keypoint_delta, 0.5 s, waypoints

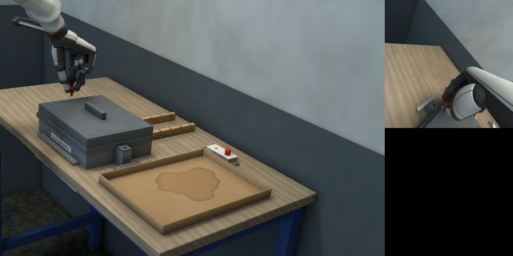R -317 556 1618, 8 100 -3, 44 -1 90, 6, tips 22 52 177, 33 78 178, 9 81 178, -14 61 80, -31 59 73. Base. Camera 690, 4 38 93, 99 -12 0

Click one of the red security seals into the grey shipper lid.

R492511502499501506493501495t500515495i499494498m500491496r500500500l501499501 B500500500
